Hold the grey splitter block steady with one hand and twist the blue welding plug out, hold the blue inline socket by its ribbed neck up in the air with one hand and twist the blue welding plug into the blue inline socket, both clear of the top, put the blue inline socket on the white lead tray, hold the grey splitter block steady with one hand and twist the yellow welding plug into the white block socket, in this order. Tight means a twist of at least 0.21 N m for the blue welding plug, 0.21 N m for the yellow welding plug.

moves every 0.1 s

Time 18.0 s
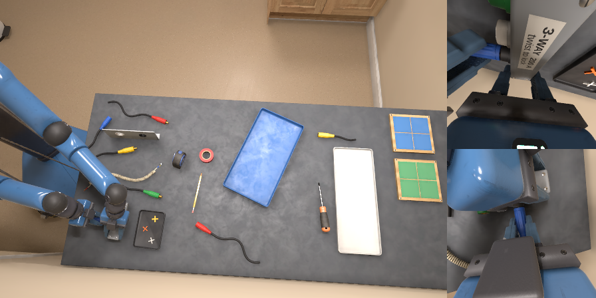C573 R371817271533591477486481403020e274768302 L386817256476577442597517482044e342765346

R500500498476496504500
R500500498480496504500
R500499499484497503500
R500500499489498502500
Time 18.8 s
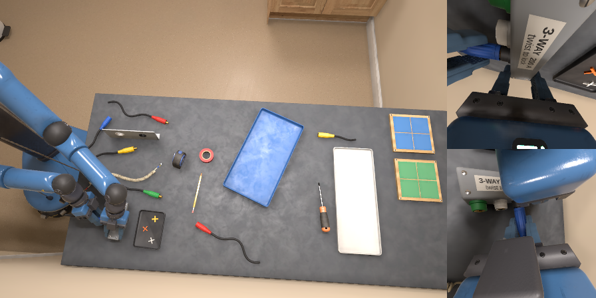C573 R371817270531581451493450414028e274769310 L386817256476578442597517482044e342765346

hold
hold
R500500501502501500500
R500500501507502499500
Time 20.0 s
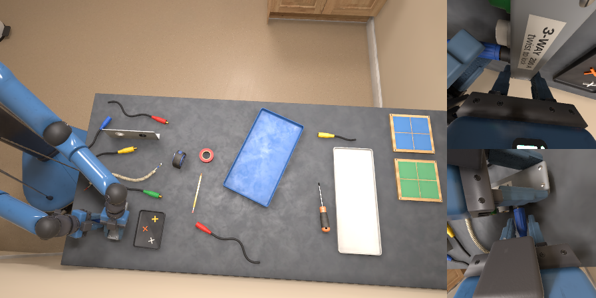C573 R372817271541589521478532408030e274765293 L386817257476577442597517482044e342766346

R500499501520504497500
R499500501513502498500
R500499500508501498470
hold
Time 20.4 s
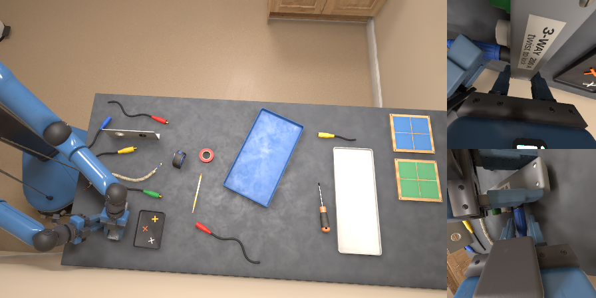C573 R372817271545582535476549416030e274762288 L386817257476577442597517482044e342766346

hold
hold
hold
R499501500
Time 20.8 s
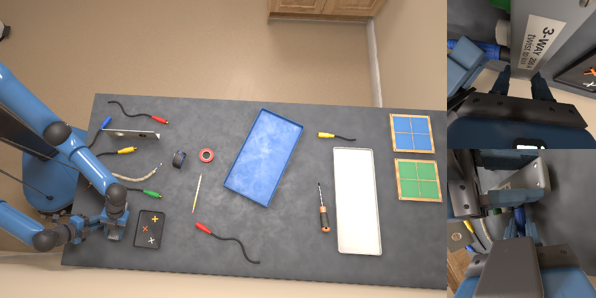C573 R372817272545582535476549416020e274762287 L386817256476577441597517482044e342766346

R499501500499500501500
R499501500493499502500
R499501499485497503500
R499502499477496504500
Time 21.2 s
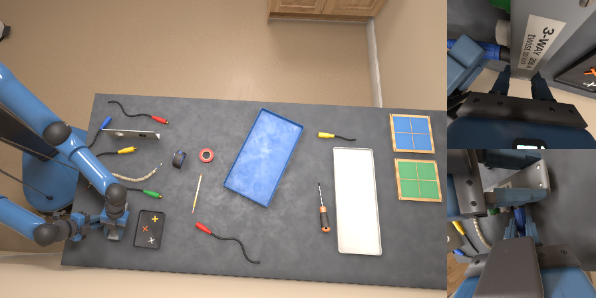C573 R371817271542588523478534409020e274764290 L385817256476577442597517482044e342766346

R499501499471495505500
R499501498469494506500
R499501498469494506500
R499501498469495506500
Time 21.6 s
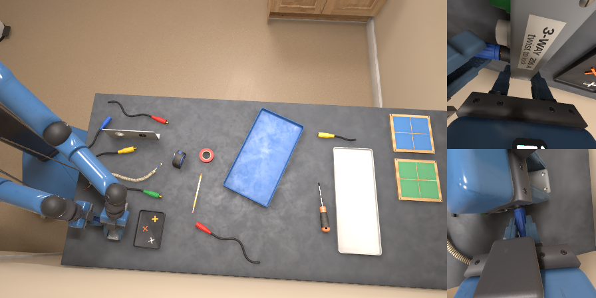C573 R371817271534592482485486402020e274767301 L385817256476577442597516482044e342766346

R499500498470495506500
R499500498474495505500
R499500498480496504500
R499500499487498503500
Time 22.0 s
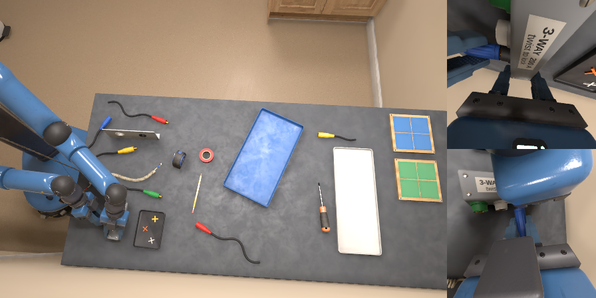C573 R371817270530582452493451413020e274769309 L385817256476577442597517482044e342766346

R499500499492499502500
R499500499496500501500
R499500500
R498500500499500501500
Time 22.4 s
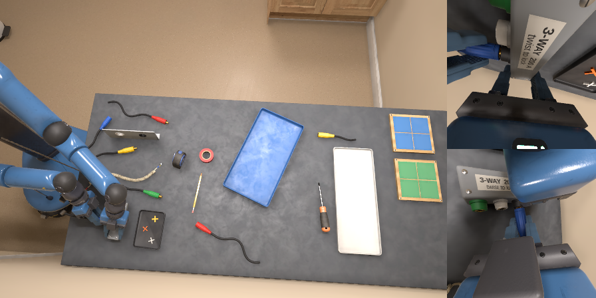C573 R371817270530580448494447416020e274769311 L385817256476577442597517482044e342766346

R497500500
R496500500
R495500500501501500500
R496500500
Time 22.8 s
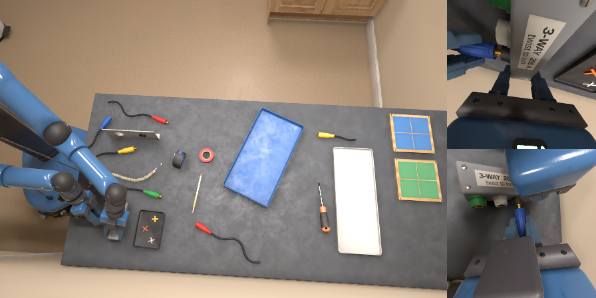C573 R369816271530580448494447416020e272771311 L385817256476577441597517483044e342766346

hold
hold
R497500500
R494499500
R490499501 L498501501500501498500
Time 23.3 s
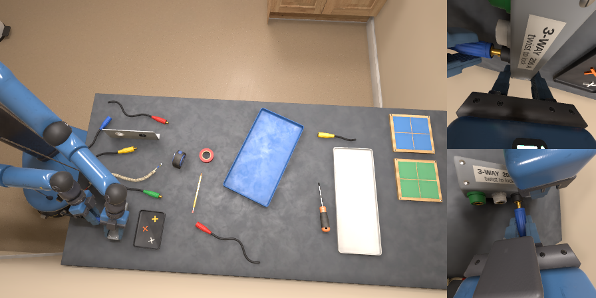C573 R368816271529580448494447416020e271772311 L385817256476577442597517482044e342766346

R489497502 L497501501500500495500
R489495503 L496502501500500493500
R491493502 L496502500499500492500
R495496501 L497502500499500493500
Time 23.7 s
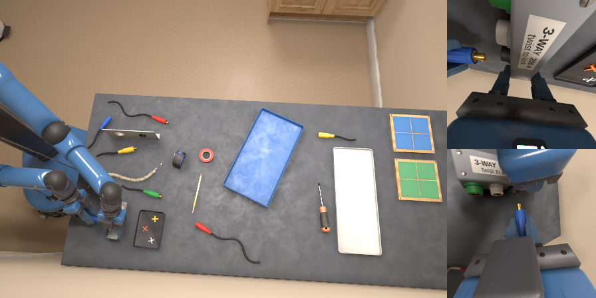C573 R363815272529580448494447416020e267775312 L385817257484579440598506482044e337770348

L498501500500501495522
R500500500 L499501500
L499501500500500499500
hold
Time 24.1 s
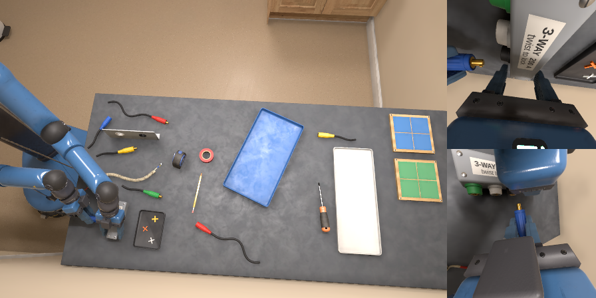C573 R363814272529580448494447416020e267775312 L384818257488579440598501482064e335772350

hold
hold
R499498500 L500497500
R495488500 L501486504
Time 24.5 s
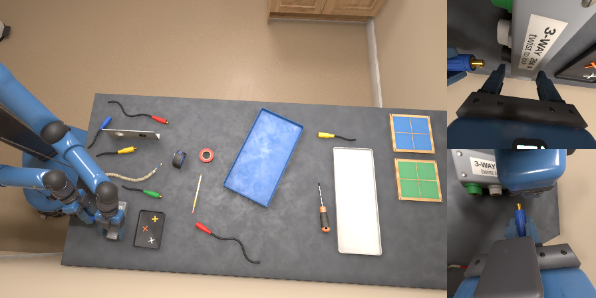C573 R363814272529580448494447416020e266775312 L384818257488579440598501482066e335772349

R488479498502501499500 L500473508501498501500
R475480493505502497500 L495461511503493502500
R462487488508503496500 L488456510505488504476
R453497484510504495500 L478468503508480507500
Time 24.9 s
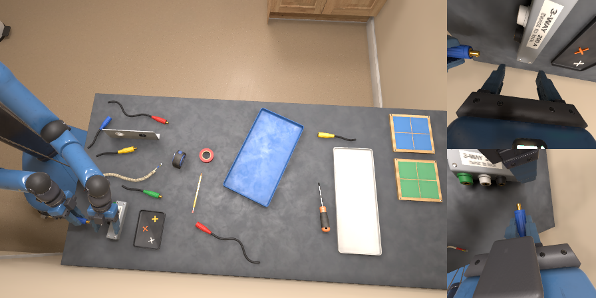C573 R352807269531582453490453412020e258780310 L382802261492581442600504492066e333774351

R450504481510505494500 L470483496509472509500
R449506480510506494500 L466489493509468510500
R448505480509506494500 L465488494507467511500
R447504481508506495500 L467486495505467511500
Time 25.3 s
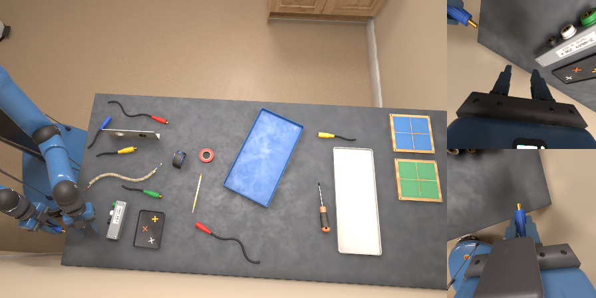C573 R329808260536585463479469407020e239788309 L368795259504588452590517539042e324776348

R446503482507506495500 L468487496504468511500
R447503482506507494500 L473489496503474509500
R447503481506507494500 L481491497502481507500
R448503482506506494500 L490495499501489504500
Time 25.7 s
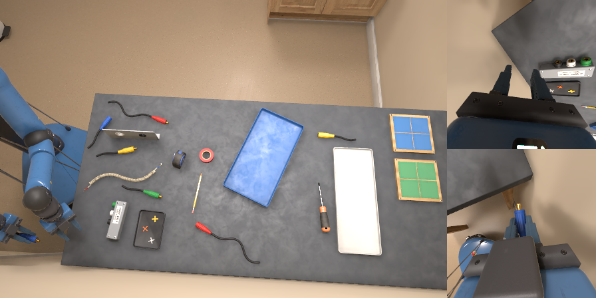C573 R305810253541585468467481407020e221791314 L356790258510591460565525572042e319776344

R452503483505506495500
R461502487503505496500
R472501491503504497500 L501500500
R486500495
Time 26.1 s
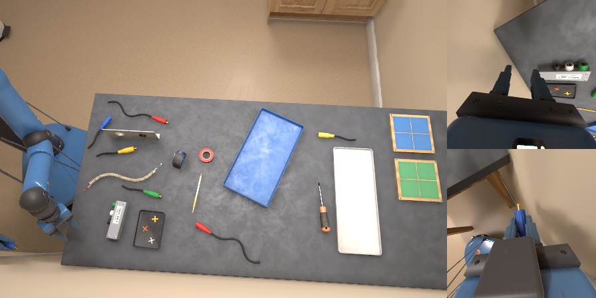C573 R287811247545584471460490409020e213791321 L355790258511591460562525574042e318776344

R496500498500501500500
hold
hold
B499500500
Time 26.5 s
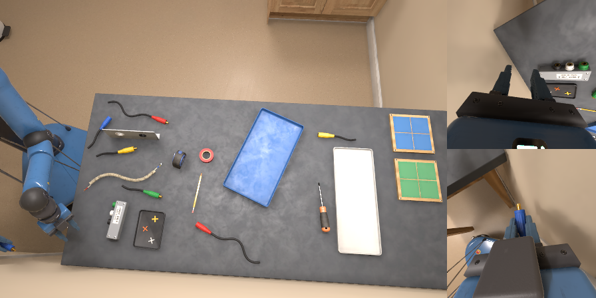C573 R286811246545584470459490409020e213791321 L356790258511591460562525574042e318776344

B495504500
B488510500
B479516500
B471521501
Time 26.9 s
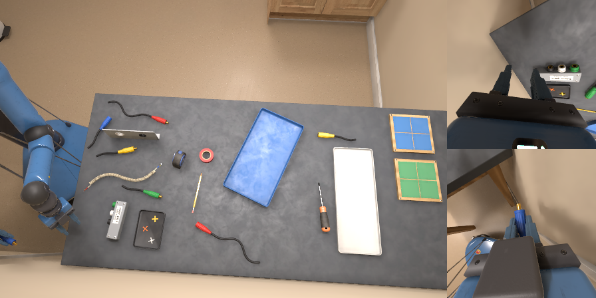C573 R286811254545584471459490409020e212791327 L355791265511591461562525574042e318776350

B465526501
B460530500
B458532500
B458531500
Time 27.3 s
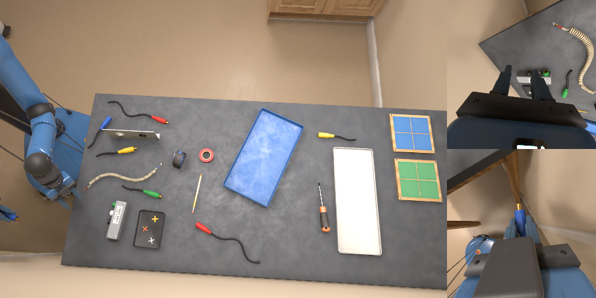C573 R284811278545584470459490409020e210791349 L353790289511591460562525574042e316776372

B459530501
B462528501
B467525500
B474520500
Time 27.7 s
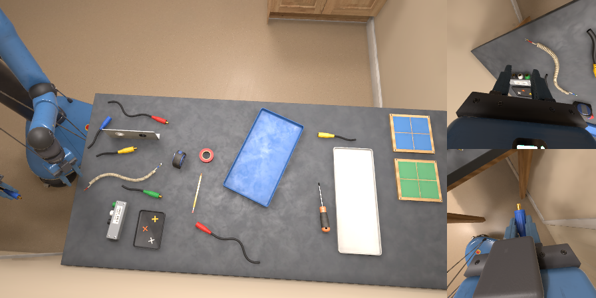C573 R282810298545584470459490409020e209791370 L351790310511591460562525574042e314776393

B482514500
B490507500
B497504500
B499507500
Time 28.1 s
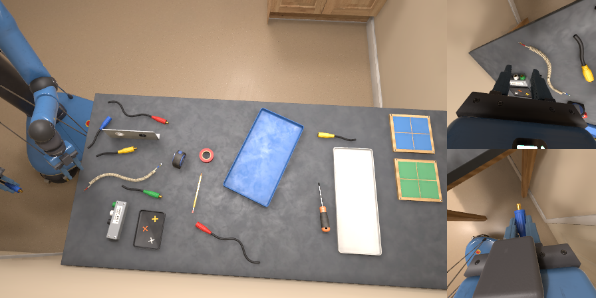C573 R282811303545584470459490409020e208791377 L351790314511591460562525574042e314776400

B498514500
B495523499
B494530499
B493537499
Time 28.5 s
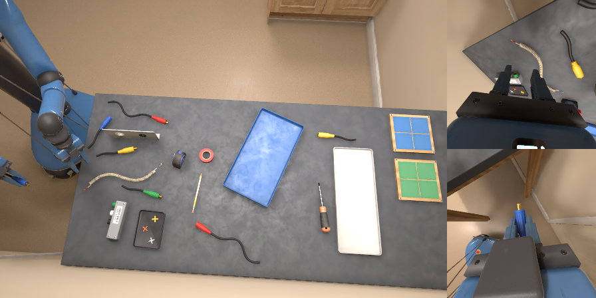C573 R289811311545584470459490409020e214791384 L358790323511591460562525574042e320776407

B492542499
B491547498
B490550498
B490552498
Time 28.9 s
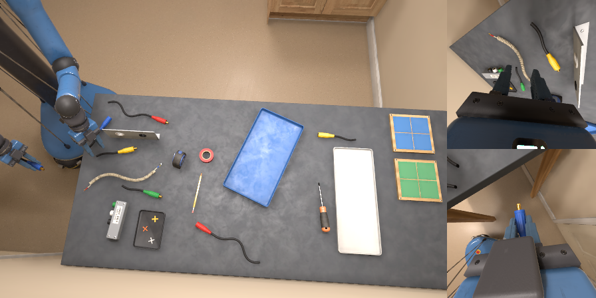C573 R302811328545584470458490410020e227791401 L371790339511591460562525574042e332776423

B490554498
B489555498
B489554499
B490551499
